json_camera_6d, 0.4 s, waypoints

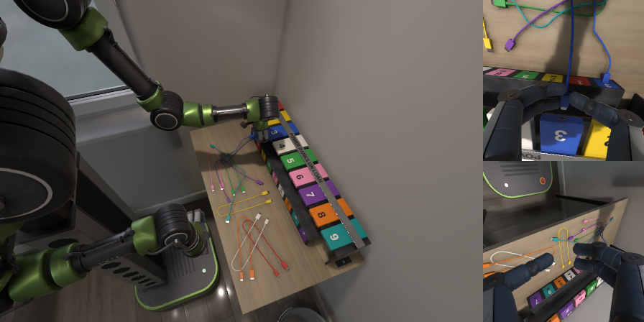R -125 213 745, 5 0 100, -27 -96 1, 25, tips 0 -22 130, 12 21 130, -12 21 130. L 78 -100 1027, 3 61 79, -33 -74 58, 6, tips 0 15 128, 12 -5 131, -12 -11 131. Base. Camera 910, 1 -58 -82
{"right": {"position": [-0.125, 0.213, 0.745], "rotation": [-0.962, 0.269, 0.048, -0.268, -0.963, 0.011], "gripper": 0.025, "thumb": [0.000, -0.022, 0.130], "index": [0.012, 0.021, 0.130], "middle": [-0.012, 0.021, 0.130]}, "left": {"position": [0.078, -0.100, 1.027], "rotation": [-0.944, 0.277, -0.179, -0.329, -0.742, 0.584], "gripper": 0.006, "thumb": [0.000, 0.015, 0.128], "index": [0.012, -0.005, 0.131], "middle": [-0.012, -0.011, 0.131]}, "base": [0.000, 0.000, 0.000]}

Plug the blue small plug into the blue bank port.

{"right": {"position": [-0.126, 0.213, 0.745], "rotation": [-0.962, 0.269, 0.048, -0.269, -0.963, 0.011], "gripper": 0.025, "thumb": [0.000, -0.022, 0.130], "index": [0.012, 0.021, 0.130], "middle": [-0.012, 0.021, 0.130]}, "left": {"position": [0.080, -0.100, 1.028], "rotation": [-0.945, 0.277, -0.175, -0.326, -0.743, 0.584], "gripper": 0.000, "thumb": [0.000, 0.012, 0.127], "index": [0.012, -0.002, 0.129], "middle": [-0.012, -0.008, 0.129]}, "base": [0.000, 0.000, 0.000]}
